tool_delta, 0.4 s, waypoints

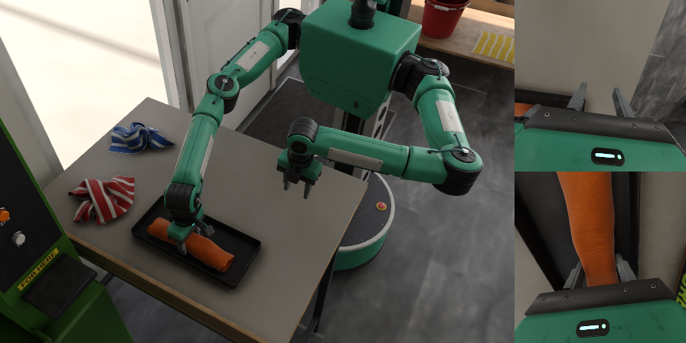R -196 1121 722, -1 100 1, -50 0 -87, 56. L 112 982 806, 0 100 0, 86 0 -50, 50. Base. Camera 1941, 0 75 66, 100 0 0

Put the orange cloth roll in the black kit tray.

R499499498499500500511 L501500499500500500500 B500500500
